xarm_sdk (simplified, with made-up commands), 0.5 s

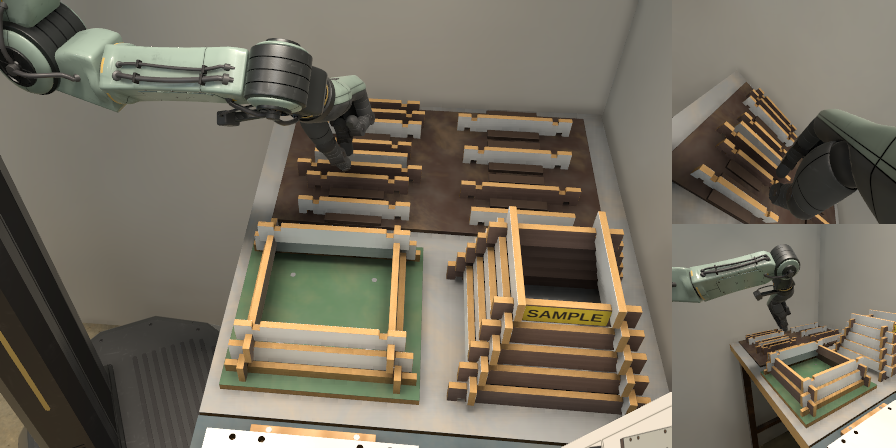R 428 -123 135, 26 -11 -96, 53 84 5, 1, tips 20 42 148, 22 71 150, 8 52 84, -13 48 77. Base. Camera 160 -864 818, 22 65 -73, 94 -34 -2
arm.set_servo_cartesian([428.4, -123.4, 135.3, 176.9, 16.3, 146.8])
arm.set_gripper_position(6)
arm.move_thumb(19.5, 41.7, 148.2)
arm.move_index(21.8, 71.1, 150.1)
arm.move_middle(8.4, 52.1, 83.5)
arm.move_ring(-13.4, 48.2, 77.5)
base.move(0.0, 0.0, 0.0)

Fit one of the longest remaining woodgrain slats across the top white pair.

arm.set_servo_cartesian([493.0, -14.3, 110.2, 178.5, 6.1, 147.1])
arm.set_gripper_position(8)
arm.move_thumb(19.5, 41.2, 148.2)
arm.move_middle(8.4, 52.0, 88.3)
arm.move_ring(-13.4, 48.0, 79.7)
